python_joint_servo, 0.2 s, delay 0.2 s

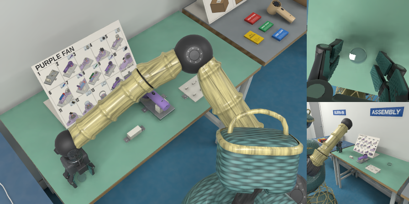R joints 130 -11 67 100 -50 -59 76, 483 334 30, 0 0 -100, 27 -96 0, 65. Torso joints 428. Base. Camera -123 335 1189, 54 -27 -79, -44 -90 0
arm.servo_j([2.270, -0.189, 1.174, 1.754, -0.880, -1.025, 1.326])
arm.gripper.move(0.065)
torso.move(0.428)
base.move(0.000, 0.000, 0.000)

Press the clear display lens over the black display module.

arm.servo_j([2.296, -0.166, 1.210, 1.739, -0.850, -1.076, 1.307])
arm.gripper.move(0.082)
torso.move(0.426)
